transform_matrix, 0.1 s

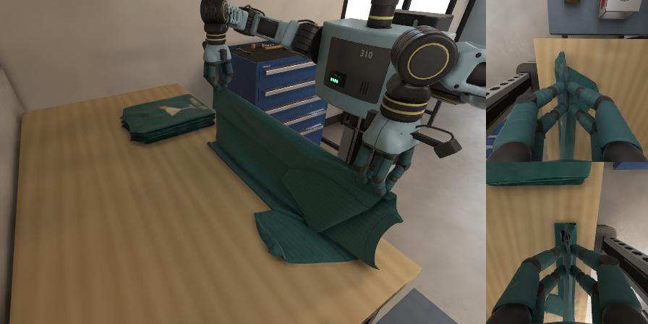R 381 -314 234, 0 0 -100, -100 0 0, 1, tips 18 -6 132, 19 11 131, -19 9 132, -19 -7 132. L 384 289 234, 0 0 -100, 100 0 0, 0, tips 19 7 131, 19 -9 131, -19 -7 132, -19 9 132. Base. Camera 795 478 546, -44 -69 -58, -84 54 0
right matrix: -0.001 -1.000 -0.004 0.381 -1.000 0.001 0.003 -0.314 -0.003 0.004 -1.000 0.234; gripper: 0.001; thumb: 0.018 -0.006 0.132; index: 0.019 0.011 0.131; middle: -0.019 0.009 0.132; ring: -0.019 -0.007 0.132
left matrix: 0.001 1.000 -0.002 0.384 1.000 -0.001 0.003 0.289 0.003 -0.002 -1.000 0.234; gripper: 0.000; thumb: 0.019 0.007 0.131; index: 0.019 -0.009 0.131; middle: -0.019 -0.007 0.132; ring: -0.019 0.009 0.132
base: 0.000 0.000 0.000

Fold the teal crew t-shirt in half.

right matrix: -0.001 -1.000 -0.001 0.398 -1.000 0.001 0.003 -0.314 -0.003 0.001 -1.000 0.224; gripper: 0.000; thumb: 0.018 0.021 0.114; index: 0.019 -0.027 0.104; middle: -0.019 -0.029 0.104; ring: -0.019 0.033 0.102
left matrix: 0.001 1.000 0.000 0.399 1.000 -0.001 0.003 0.289 0.003 0.000 -1.000 0.224; thumb: 0.019 -0.020 0.115; index: 0.019 0.028 0.104; middle: -0.019 0.030 0.103; ring: -0.019 -0.029 0.103
